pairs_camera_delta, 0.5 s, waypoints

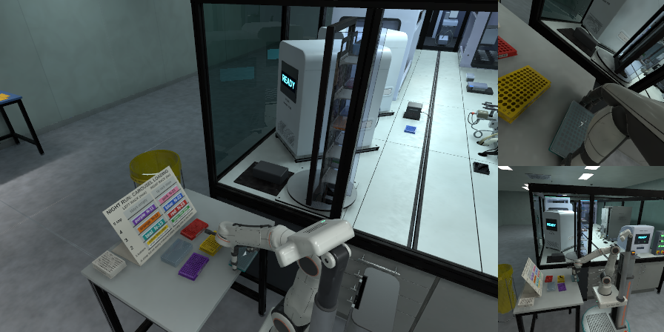R -26 410 1363, 2 85 52, 50 -46 73, 126, tips 21 -8 176, 34 139 178, 10 140 178, -14 59 84, -31 57 76. Base. Camera 1094, -1 -85 -53

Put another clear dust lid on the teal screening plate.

position x=+24 y=-7 z=+10 rotation rx=+0.9 ry=+0.4 rz=-0.3 grip=-14 thumb thumb_x=+1 thumb_y=+7 thumb_z=+2 index index_x=+0 index_y=-3 index_z=+1 middle middle_x=-1 middle_y=-3 middle_z=+0 ring ring_x=+0 ring_y=+0 ring_z=+0 little little_x=+1 little_y=+0 little_z=+1 | base forward=+0 left=+0 turn_left=+0.0
